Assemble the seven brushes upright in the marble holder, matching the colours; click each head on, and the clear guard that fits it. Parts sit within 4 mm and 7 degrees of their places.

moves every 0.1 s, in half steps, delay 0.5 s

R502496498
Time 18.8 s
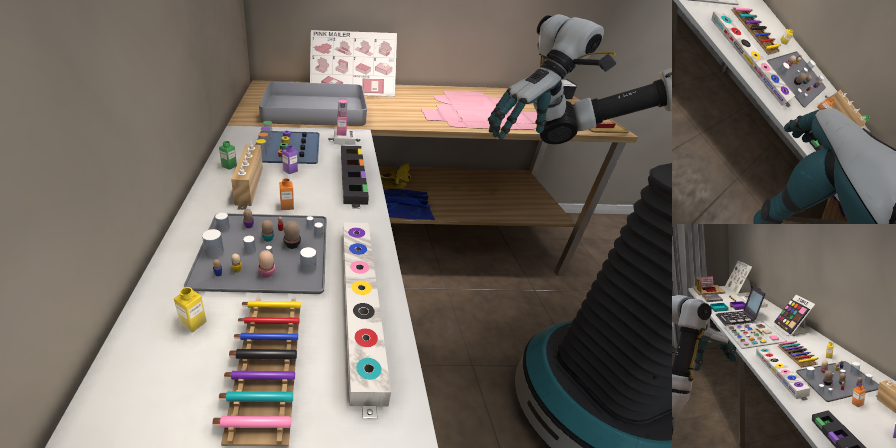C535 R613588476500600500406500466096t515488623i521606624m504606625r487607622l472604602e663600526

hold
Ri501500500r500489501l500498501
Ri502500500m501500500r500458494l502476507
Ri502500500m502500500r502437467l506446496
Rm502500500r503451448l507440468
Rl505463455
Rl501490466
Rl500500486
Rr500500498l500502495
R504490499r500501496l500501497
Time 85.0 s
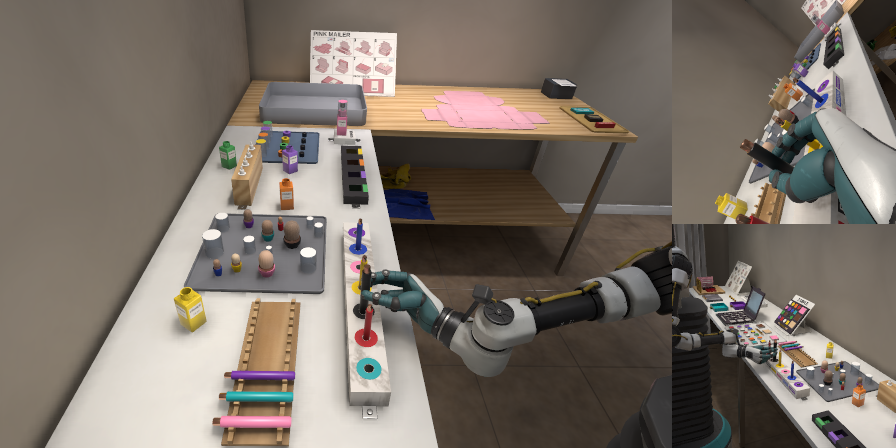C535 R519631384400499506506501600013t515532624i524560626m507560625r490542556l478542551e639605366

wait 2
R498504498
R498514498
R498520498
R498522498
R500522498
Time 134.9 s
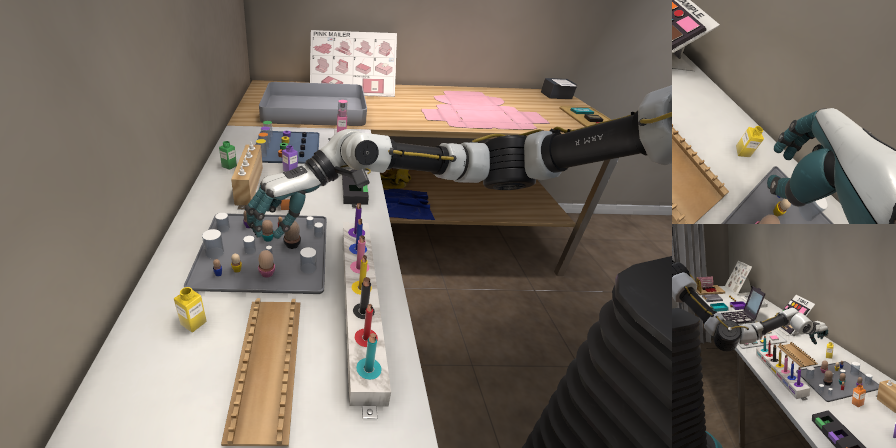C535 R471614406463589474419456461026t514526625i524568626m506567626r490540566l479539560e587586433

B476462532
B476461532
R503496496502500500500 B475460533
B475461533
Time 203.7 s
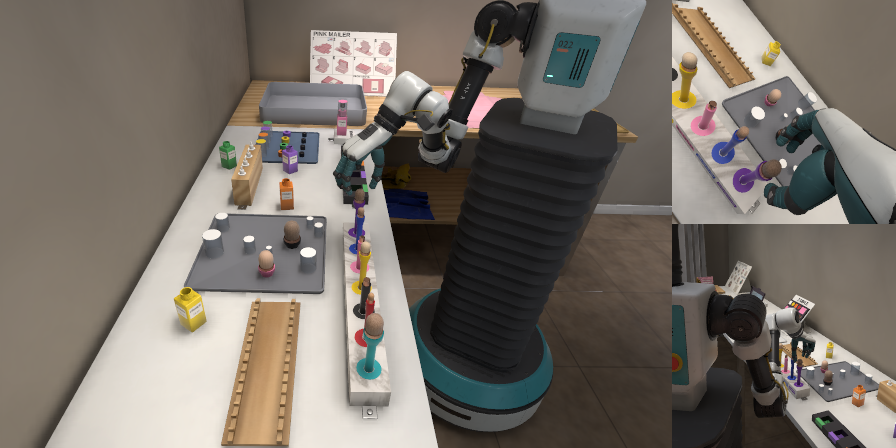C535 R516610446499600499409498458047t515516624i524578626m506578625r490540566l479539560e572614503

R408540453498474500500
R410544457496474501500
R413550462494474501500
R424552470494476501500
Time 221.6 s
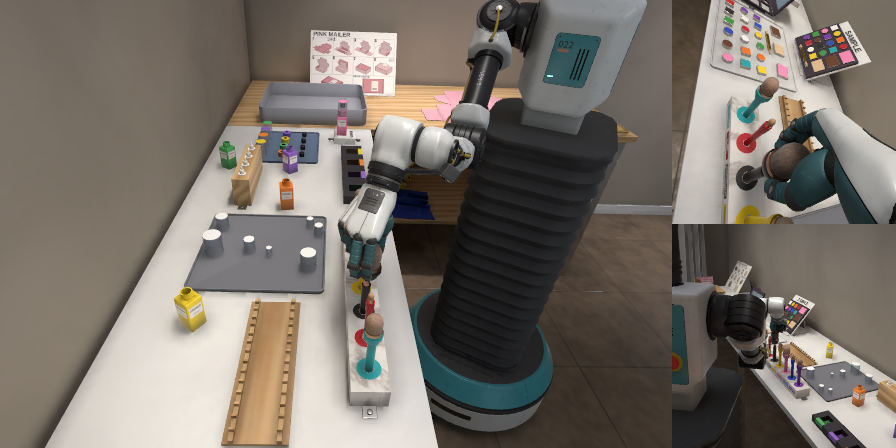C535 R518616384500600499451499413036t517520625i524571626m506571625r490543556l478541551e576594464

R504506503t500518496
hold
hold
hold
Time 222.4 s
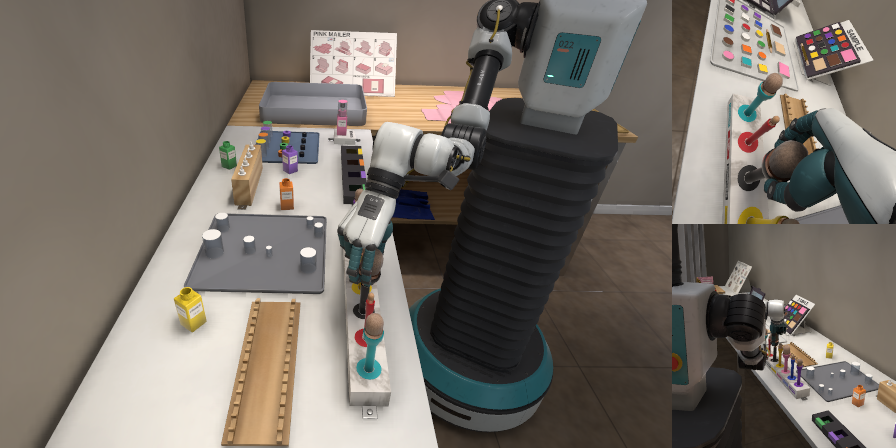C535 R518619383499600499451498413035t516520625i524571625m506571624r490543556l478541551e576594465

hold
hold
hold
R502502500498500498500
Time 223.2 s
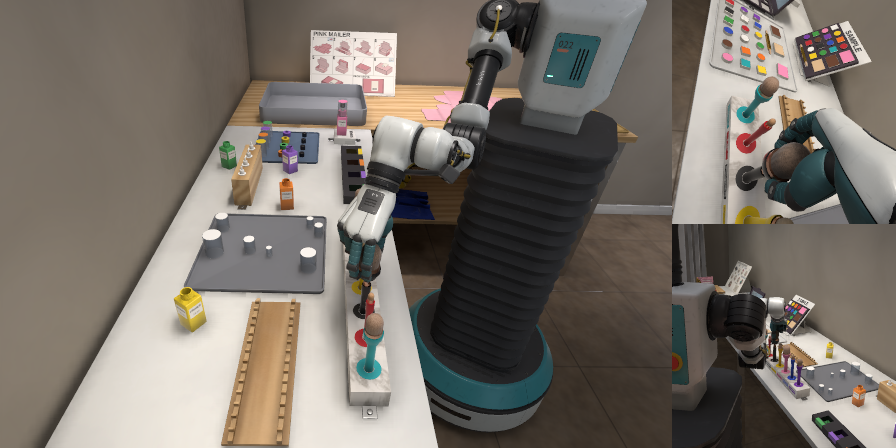C535 R518616384500600499451499413036t516520625i524571626m506571625r490543556l478541551e576594464

R504508503
R504508503
hold
hold
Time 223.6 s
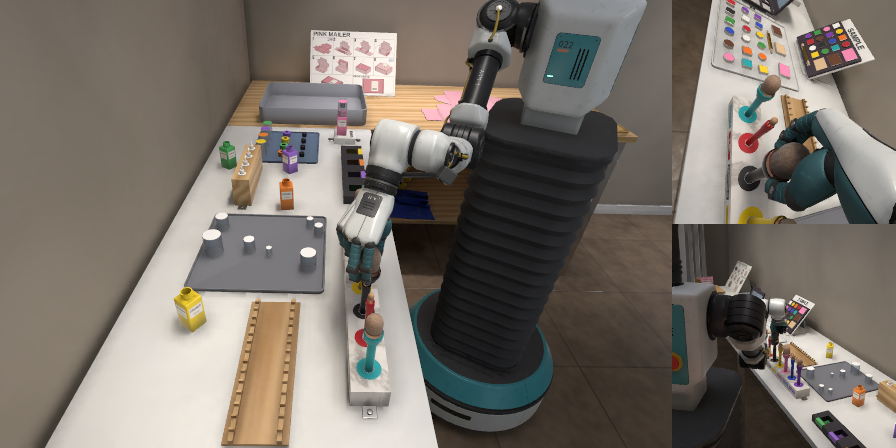C535 R518618383502600498451500413036t516520625i524571626m506571625r490543556l478541551e575594465

R502490500
R502472500
R502472500
hold
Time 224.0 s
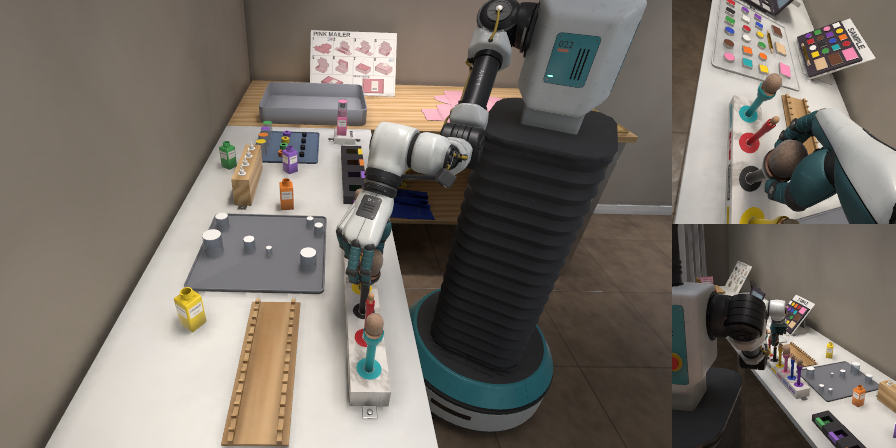C535 R518619383502600498451499413035t516520625i524571626m506571624r490543556l478541551e575594465

R504494503
hold
hold
hold
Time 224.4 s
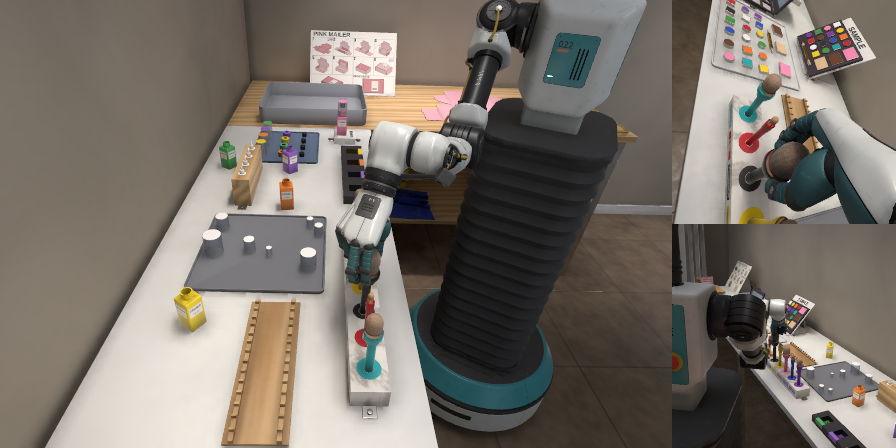C535 R518617383502600498451500413036t516521625i524571626m506571625r490543556l478541551e575593465

R504502501498500498500
R502508500499500496500
R502510502
R502508502
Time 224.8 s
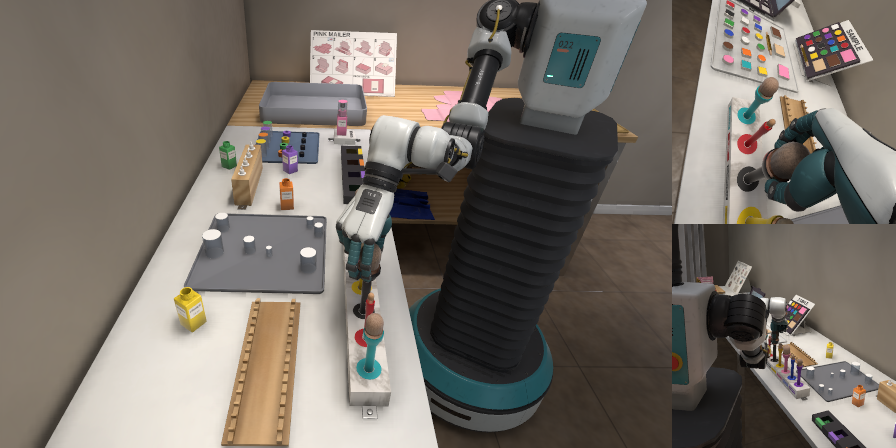C535 R518616383502600498451500413036t516521625i524571626m506571625r490543556l478541551e575593465

R504508501
R502508500
hold
hold
hold
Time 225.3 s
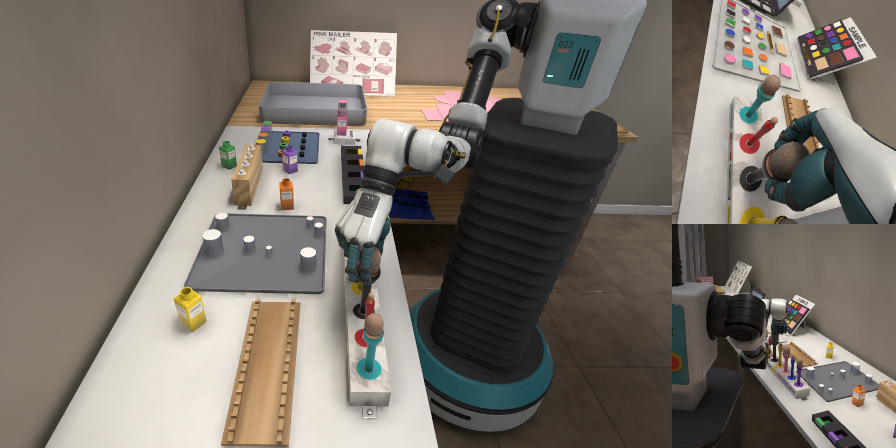C535 R518619384504600498451500413036t516521625i524571626m506571625r490543556l478541551e575594465

R502506500t502527492i498485496m499488496r500500501
R502514500t503534488i497481495m499485495
R504520503t503535488m500484495
R505524505t503535487i497479494m500483494r500500499
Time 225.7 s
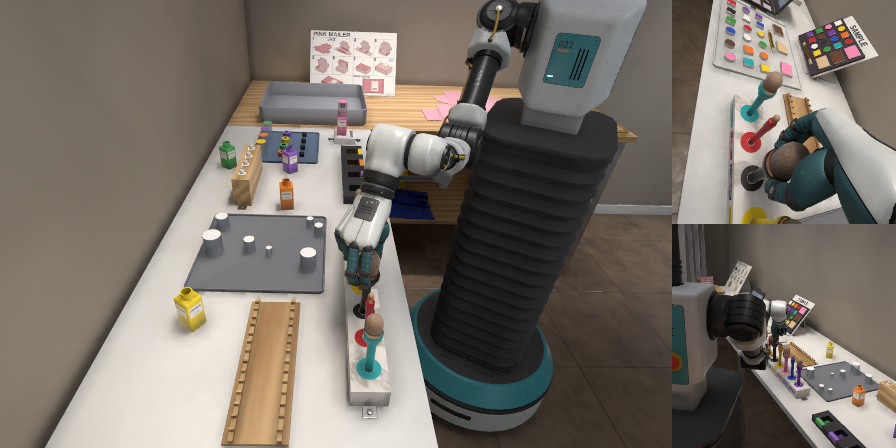C535 R518620383504600498451500413036t516521625i524571626m506571625r490543556l478541551e575594466

R505528505t503535488
R505530505
R505534505
R506536503
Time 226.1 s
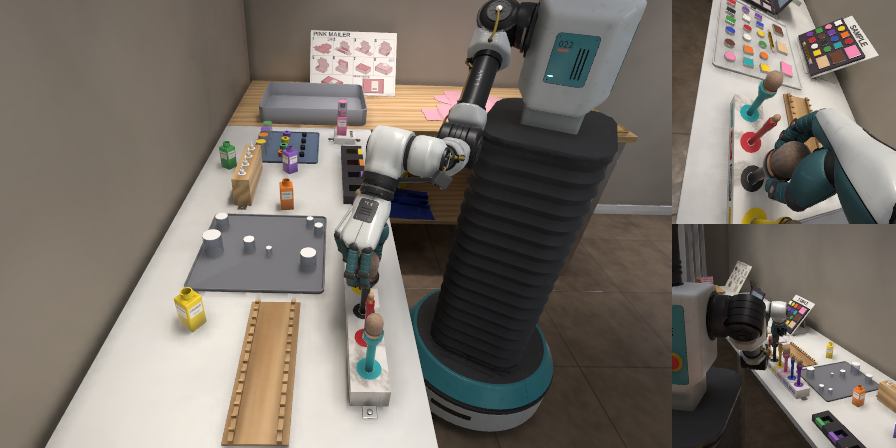C535 R518621383504600497451499413034t516522624i524571626m506571625r490543557l478541551e575594466

hold
R504532503
R504524503
R504514503
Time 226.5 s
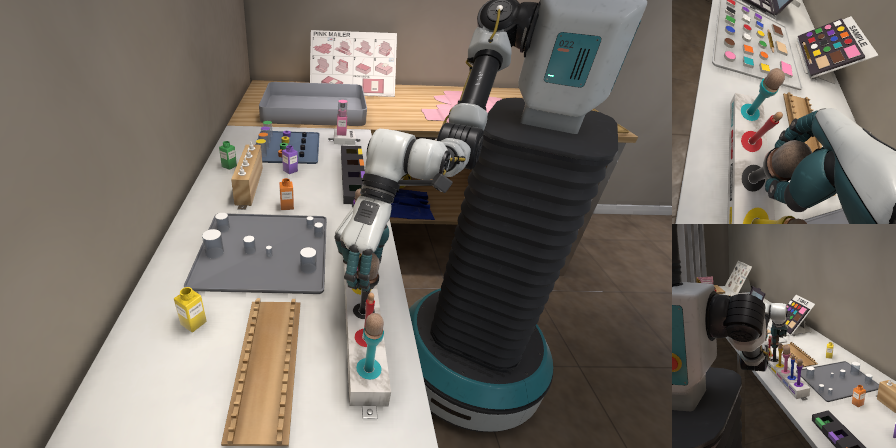C535 R518622384503600496451498413034t516522624i524571626m506571624r490543556l478541551e575595466

R504506501
R504500501502500498500
hold
hold
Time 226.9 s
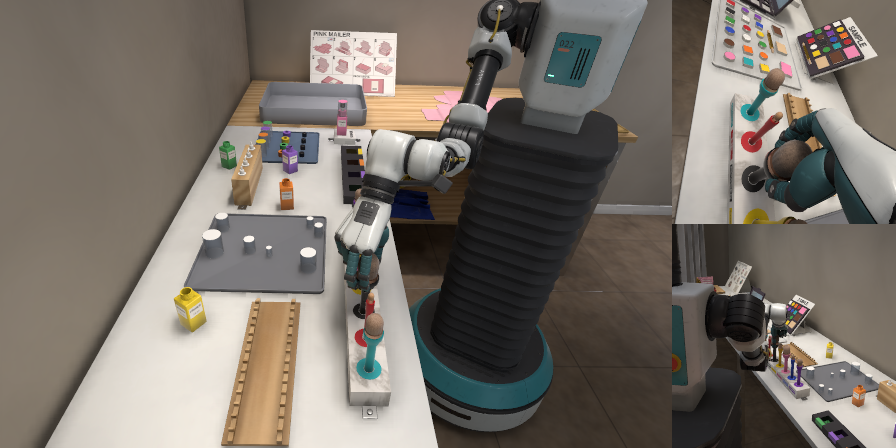C535 R518622383503600496451498413034t516521624i524570625m506571624r490543556l478541551e575595466

Rt502528492i498485496m500487496
Rt500510498i499495499m500496499
Rt500499500i500501500m500501500
Rt500497500i500503500m500503500
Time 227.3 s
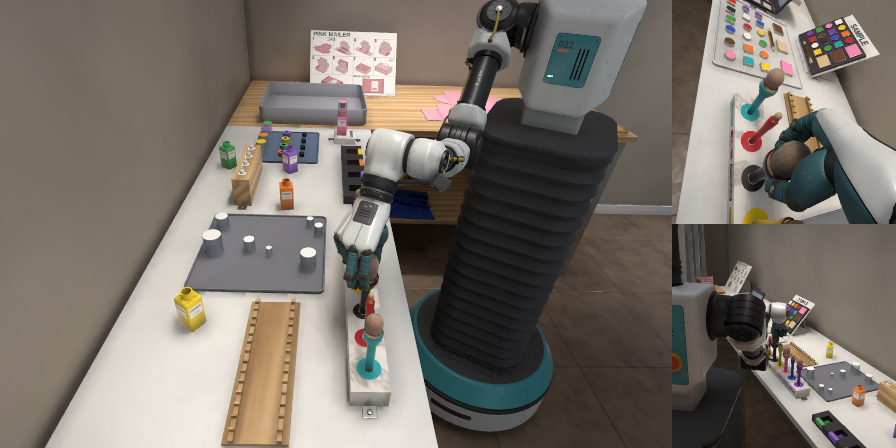C535 R518622383504600497451499413034t516521624i524570625m506571624r490543556l478541551e575595466

Rt500496500i500505500m500505500
Rt500492500i500510500m500511501r500500503l500500503
Rt500494500i500507500m500508501r500499504l500499503
Rt500497500m500503500r500498507l501498506
R502492500r500499504l500499504
R502478500t500501500r500501503l500500503
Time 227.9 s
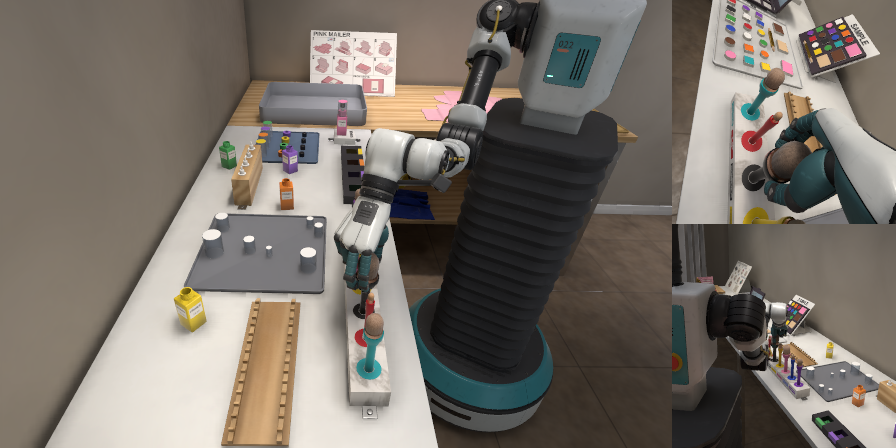C535 R518623383504600497451500413042t516518624i524574626m506574625r490543556l478541551e575595466

R502460500i500499500r500500502l500500502
R502444500r500500502
R500436500
R487436508r500499501l501500501
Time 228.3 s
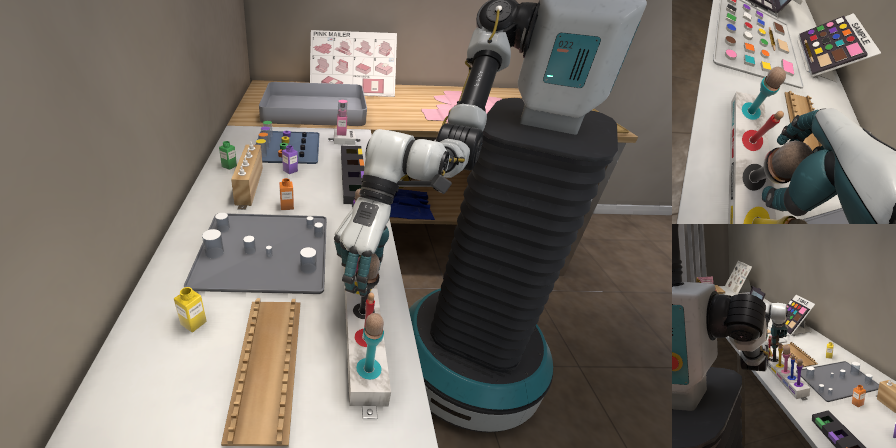C535 R518622383504600497451500413054t515512624i524581626m506581625r490541562l478539556e575595466

R469444519500496500500
R443474537502492500500r500499501
R426506555502490502500l500500501
R421528564502490502500
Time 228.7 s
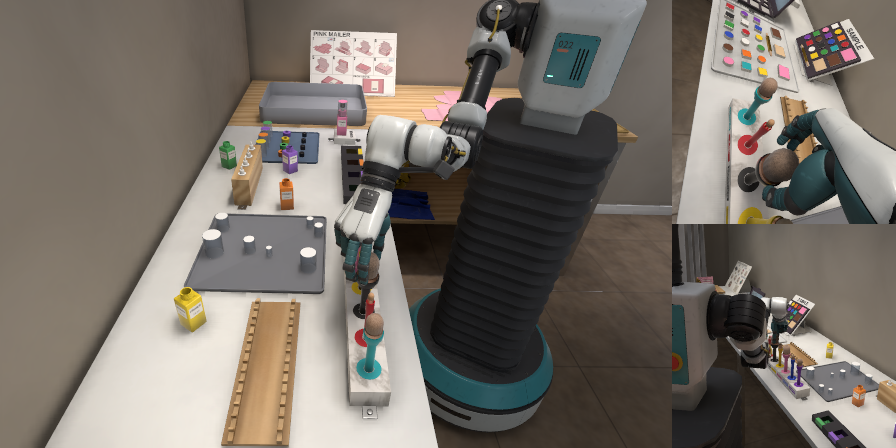C535 R518613383504600497451500413053t515513624i524580626m506581625r490541565l478539558e574592464

R422534569502490500500
R426538569502490500500
R432540570502488502500
R434542572502488502500
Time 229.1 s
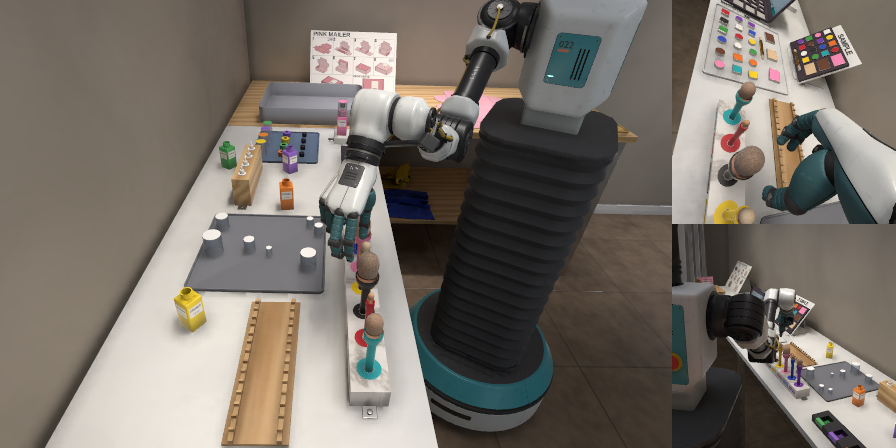C535 R507608390504600498455500411052t515513624i524580626m506581625r490540566l479539559e564590467

R435542575500490502500
R437544579500490502500
R441546580500490502500
R445548578500492502500
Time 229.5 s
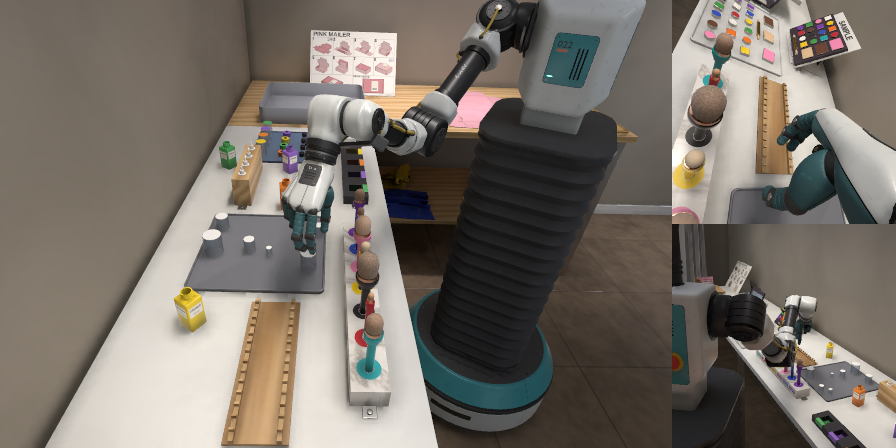C535 R491616404503600500462501408052t515513624i524580626m506581625r490540566l478539560e553591479

R449548577500492502500
R459548566499492504500
R469548554
R482542534500496502500
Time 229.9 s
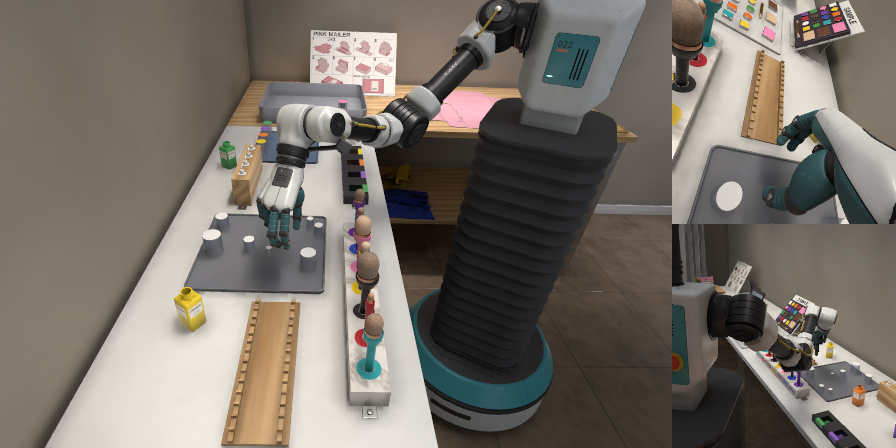C535 R477626420502600501469501405052t515513624i524580626m506581625r490540566l478539560e544590491

R493532517
R501516504
R504504501
hold
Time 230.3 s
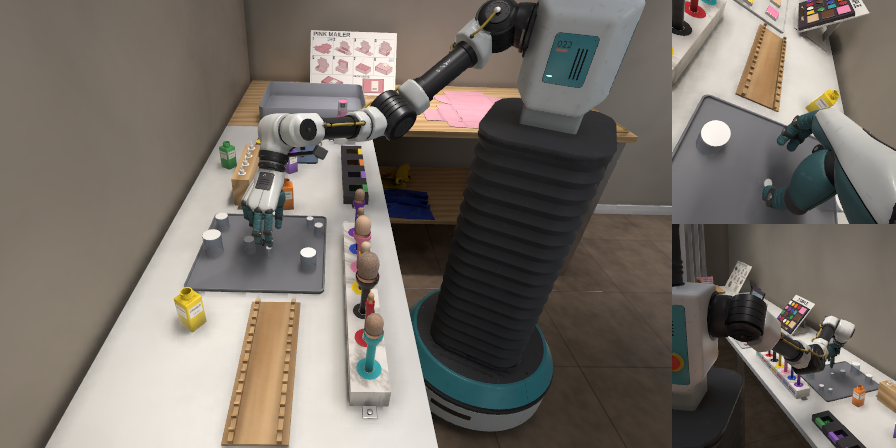C535 R467637433500600500474500403052t515513624i524580626m506581625r490540566l478539560e539589499

hold
R502512502t500512500i500488500m500489500
R502526500
R502530500t500511500i500493500m500489500
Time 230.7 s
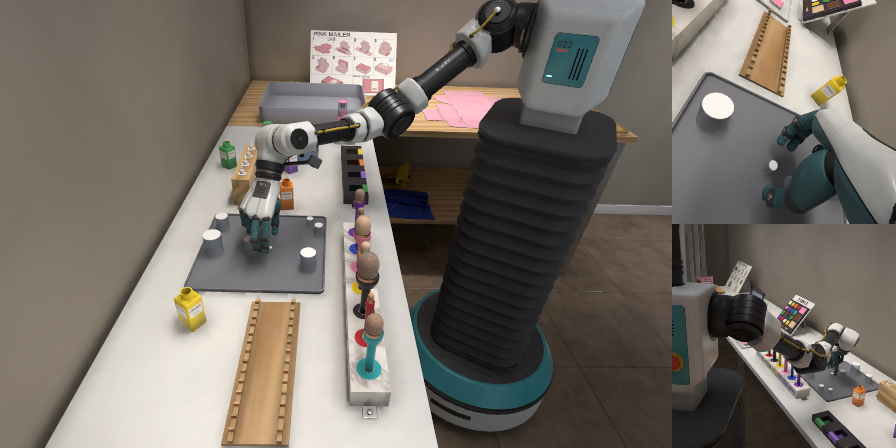C535 R466642435500600500475500403052t515513624i524580626m506581625r490540566l478539560e539588499

R504522501t500504500i500496500m500495500
R504510501t500499500m501500500
Rt500507498i499494499m500497499r500500499l501500499
R504496501t500501500i500499500m501500500r500500501l501500500
Rt500506499i500497499m500497499r500500499l500500499
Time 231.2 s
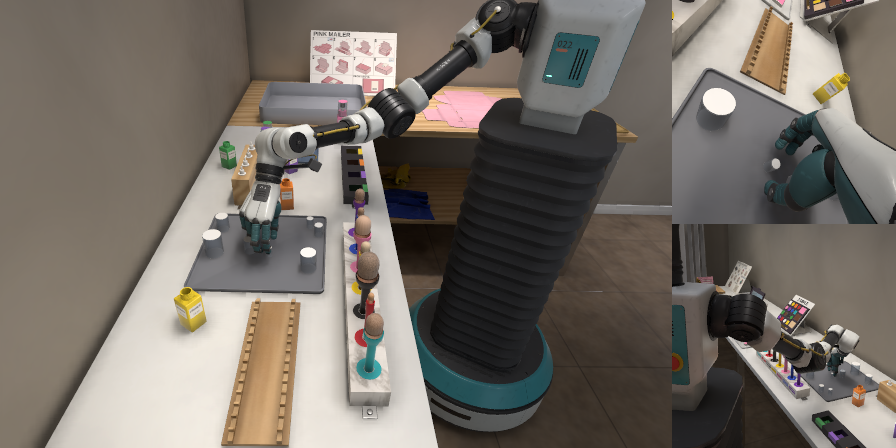C535 R466646435500600500475500403032t515523625i524570626m506571625r490540566l478539560e539587497

Rt499498501i500502500m500500501r500500501l500499500
Rt500503500i500495500m500496500
Rt500503501i500496501m500496501l500500501
Rt500505500i500495500m500495500
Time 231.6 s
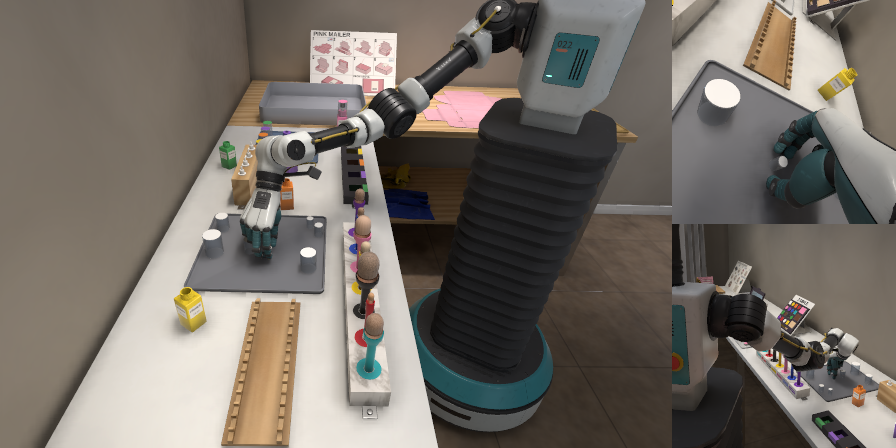C535 R466649435500600500475500403023t516528624i523565625m506567625r490540566l479539559e539587496

Rt500505500i500494500m500495500
Rt500505500i500494500m500495500
Rt500505500i500494500m500495500
Rt500500499i500499499m500497500
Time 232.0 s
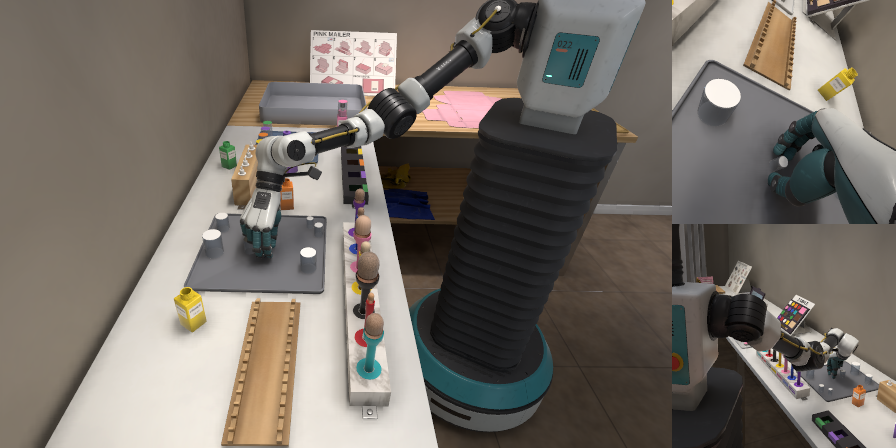C535 R466649435500600500475500403018t515530624i524562626m507564625r490540566l479539560e539587496

R504496503t500506497i499496498m500498498r500500499l501500499
Rt501513496i499494498m499496498r500500497l501500497
Rt501515496i499494498m499496498
R504486501t502513497i498493498m500495498r500500497l501500497
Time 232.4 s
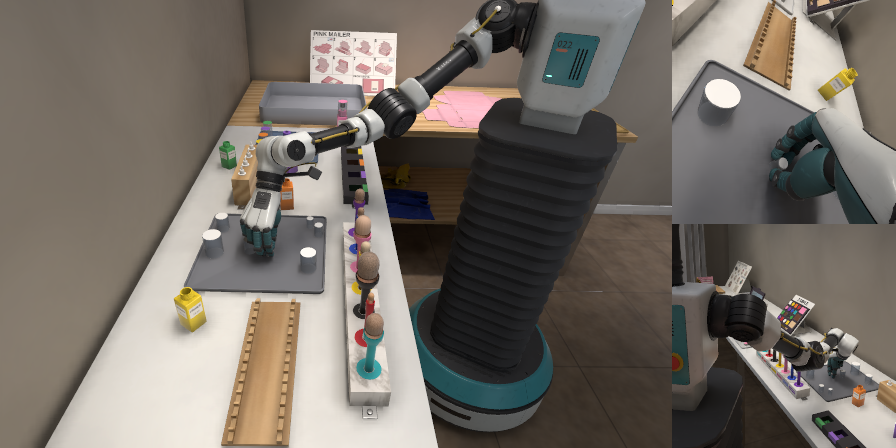C535 R466649435500600500475500403009t515534625i524557626m507558626r490540567l478539560e539587496

R504474501r500500497l501500497
R507456493500502500500t502511496m500494497r500500497
R517442482502502500500r500500497l500500498
R530432462504504499500r500500497l500500498
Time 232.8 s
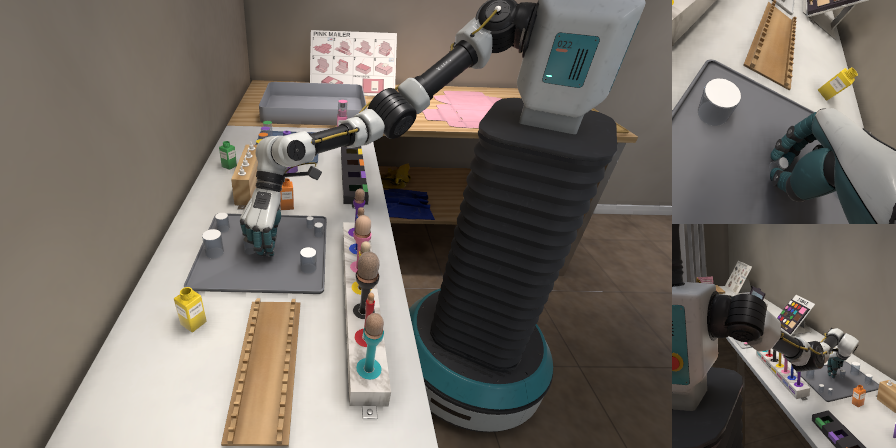C535 R466649435500600500475500403006t515536624i524556626m506558625r490540564l479539558e539587496

R544428442507506497500t501509497i499494497m500496498l500500498
R552426427507506497500r500501497l500501498
R555430424505506497500i499494498
R555434422503506496500l500501499
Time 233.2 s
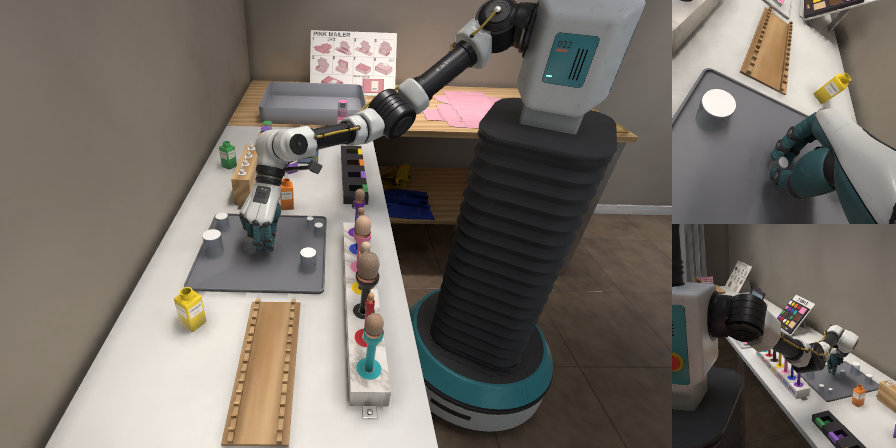C535 R467642434500600501474501403006t515536624i524556626m506558625r490540561l479539555e540588498

R557438420503506496500
R559440420502506498500r499501499l500501499
R562442419500506500500
R564444417498508500500
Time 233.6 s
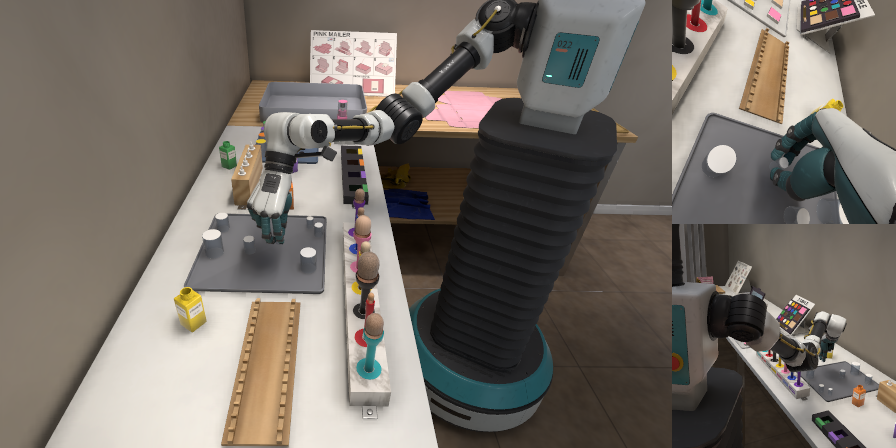C535 R476628420502600505470505405007t515535624i524556625m507558625r490540557l479540552e544589489

R566446419498508500500t502510497r500502499l500501500
R567452422498508502500
R570456420495508503500
R574462419495510503500
